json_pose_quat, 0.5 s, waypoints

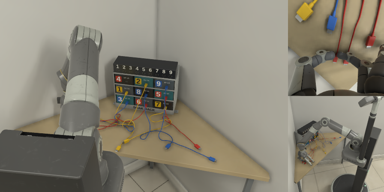R 617 267 3, -4 5 -100, -98 -17 3, 5, tips 0 -15 157, 30 125 157, 0 13 160, -30 125 157. Base. Camera -419 -239 955, 80 10 -59, 12 -99 -1
{"arm": {"position": [0.617, 0.267, 0.003], "rotation": [0.006, -0.765, 0.643, 0.031], "gripper": 0.005, "thumb": [0.000, -0.015, 0.157], "index": [0.030, 0.125, 0.157], "middle": [0.000, 0.013, 0.160], "ring": [-0.030, 0.125, 0.157]}, "base": [0.000, 0.000, 0.000]}

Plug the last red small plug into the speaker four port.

{"arm": {"position": [0.617, 0.266, 0.004], "rotation": [0.005, -0.765, 0.643, 0.032], "gripper": 0.000, "thumb": [0.000, -0.012, 0.156], "index": [0.030, 0.118, 0.163], "middle": [0.000, 0.005, 0.157], "ring": [-0.030, 0.117, 0.164]}}
